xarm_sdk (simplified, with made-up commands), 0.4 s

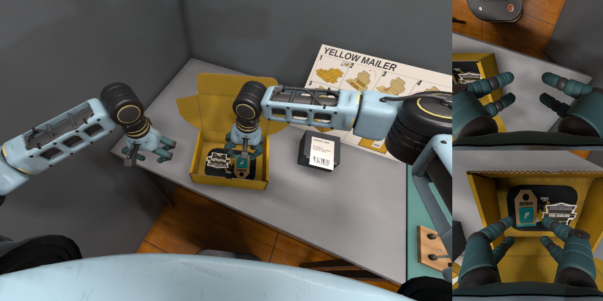R 456 -13 911, 1 1 -100, 0 100 1, 43, tips 19 -29 131, 19 30 131, -19 30 131, -19 -31 131. L 395 250 936, 0 0 -100, 3 100 0, 36, tips 19 26 110, 19 -26 110, -19 -26 111, -19 26 111. Base. Head 6 59. Camera 121 8 1468, 51 5 -86, 10 -99 0
right.set_servo_cartesian([456.2, -13.2, 911.0, 179.7, 0.4, 179.8])
right.set_gripper_position(330)
right.move_thumb(18.8, -29.4, 131.5)
right.move_index(18.6, 30.1, 131.3)
right.move_middle(-18.6, 30.2, 131.5)
right.move_ring(-18.6, -30.6, 131.1)
left.set_servo_cartesian([394.9, 249.8, 936.0, 179.8, 0.0, 178.4])
left.set_gripper_position(271)
left.move_thumb(18.6, 26.0, 110.3)
left.move_index(18.6, -25.8, 110.5)
left.move_middle(-18.6, -26.3, 110.6)
left.move_ring(-18.6, 26.3, 110.9)
base.move(0.0, 0.0, 0.0)
head.move(5.7, 59.0)

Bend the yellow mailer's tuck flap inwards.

right.set_servo_cartesian([460.6, 4.0, 1029.3, 179.8, 0.2, 189.4])
right.set_gripper_position(307)
right.move_thumb(18.8, -27.9, 131.3)
right.move_index(18.6, 28.6, 131.2)
right.move_middle(-18.6, 28.7, 131.3)
right.move_ring(-18.6, -28.0, 131.1)
left.set_servo_cartesian([404.0, 199.1, 922.4, 179.9, -0.1, 178.9])
left.set_gripper_position(274)
left.move_thumb(18.6, 27.6, 110.4)
left.move_index(18.6, -26.1, 110.6)
left.move_middle(-18.6, -26.5, 111.2)
left.move_ring(-18.6, 27.0, 110.4)
head.move(5.9, 59.0)
